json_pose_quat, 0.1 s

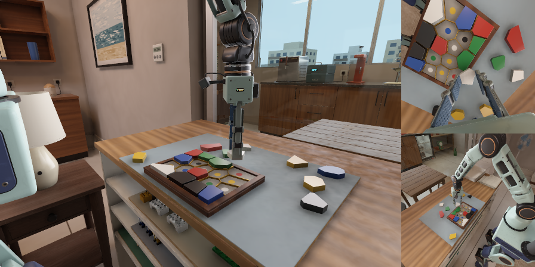R 514 6 79, 0 0 -100, 66 75 0, 43. Base. Camera 105 -328 271, 62 73 -29, 76 -66 -2
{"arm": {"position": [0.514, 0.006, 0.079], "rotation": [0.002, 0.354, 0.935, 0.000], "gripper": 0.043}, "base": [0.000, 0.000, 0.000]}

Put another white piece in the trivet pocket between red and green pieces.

{"arm": {"position": [0.484, 0.023, 0.079], "rotation": [0.001, 0.198, 0.980, 0.000], "gripper": 0.032}}
